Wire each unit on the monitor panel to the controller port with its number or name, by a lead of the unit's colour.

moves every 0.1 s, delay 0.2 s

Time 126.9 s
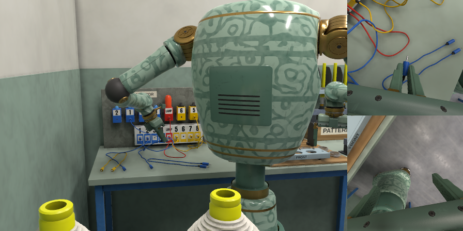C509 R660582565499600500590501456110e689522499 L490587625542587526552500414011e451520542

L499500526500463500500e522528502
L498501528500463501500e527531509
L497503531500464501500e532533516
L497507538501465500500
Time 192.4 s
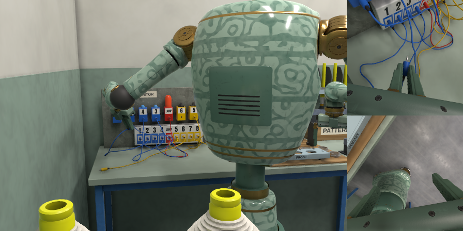C509 R659582565499600500590501456110e689523499 L448573635526586543585501447011e455526542

L476492534500463501500e501501525
L470492539500469501500e499495536
L466494540500479500500
L470497532500489500500
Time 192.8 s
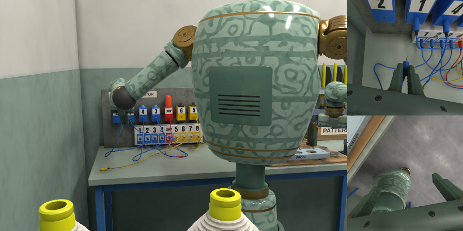C509 R660582565499600500590501456110e689522499 L440570647503586551600500494011e456527548

L479499520500496501500
L489499508
hold
L500500500
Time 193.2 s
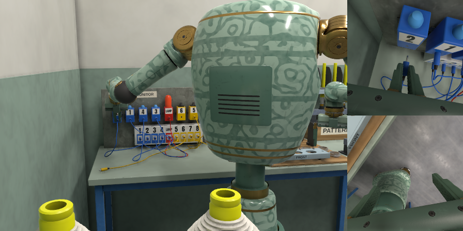C509 R659582565499600500590501456110e689522499 L428569661493586550599500514011e455523564

hold
L500500501
L499499506
L498500510
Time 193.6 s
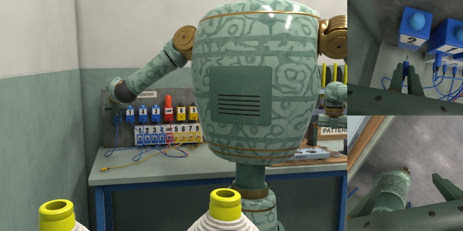C509 R660582565499600500590501456110e689522499 L427569661493586550599500514011e455523564

L498500510
L498500507501499500500
L499499506
L499499505500500500500
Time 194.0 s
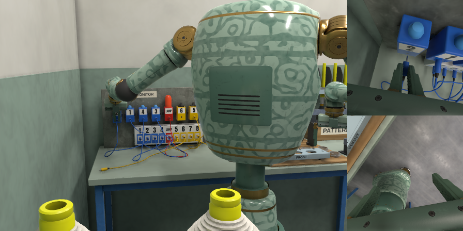C509 R660582565499600500590501456110e689522499 L427569665493586550599500514011e455522568

hold
L500500502
hold
hold
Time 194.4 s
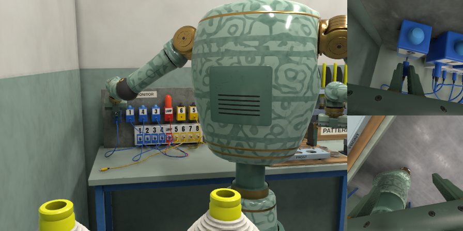C509 R660582565499600500590501456110e689522499 L426569666492586550599500514011e455521570

L500500506
L499500511
L499500513
L499500513
L498500513
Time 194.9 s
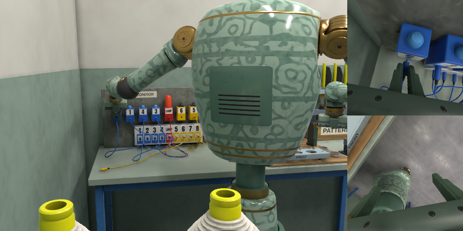C509 R660582564499600500590501456110e689522499 L426569668493587549599500514011e456520573

hold
hold
hold
hold
